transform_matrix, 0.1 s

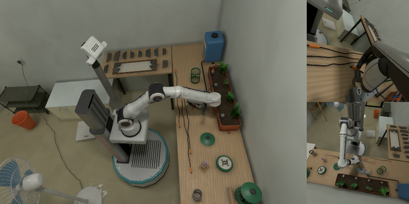R 568 214 90, 0 18 -98, -85 52 10, 0, tips 25 53 154, 26 78 156, 10 64 89, -15 60 80, -31 59 72. Base. Camera 503 -638 1402, -18 55 -81, 98 10 -14
matrix: -0.527 -0.850 -0.001 0.568 -0.835 0.518 0.184 0.214 -0.156 0.098 -0.983 0.090; gripper: 0.000; thumb: 0.025 0.053 0.154; index: 0.026 0.078 0.156; middle: 0.010 0.064 0.089; ring: -0.015 0.060 0.080; little: -0.031 0.059 0.072
base: 0.000 0.000 0.000

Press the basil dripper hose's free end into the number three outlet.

matrix: -0.599 -0.796 0.093 0.570 -0.715 0.583 0.386 0.222 -0.362 0.165 -0.918 0.122; thumb: 0.028 0.077 0.140; index: 0.031 0.056 0.142; ring: -0.015 0.061 0.079; little: -0.030 0.059 0.073
